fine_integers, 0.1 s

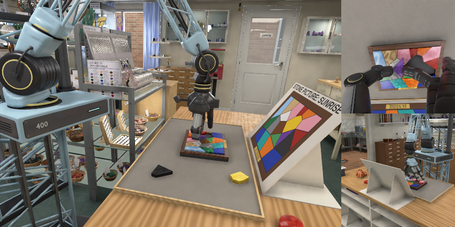R 551 306 62, 0 2 -100, -18 98 2, 19, tips 0 -23 158, 30 114 165, 0 19 160, -30 114 166. Camera 797 -408 383, -44 85 -30, 88 47 4
55082,30631,6250,2768,-31257,-251,1886,0,-2319,15758,3034,11441,16542,0,1897,16002,-3034,11358,16565

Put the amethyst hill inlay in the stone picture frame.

55655,34975,5973,2635,-31285,-355,1515,0,-2213,15693,3034,11408,16565,0,1643,15902,-3034,11349,16574
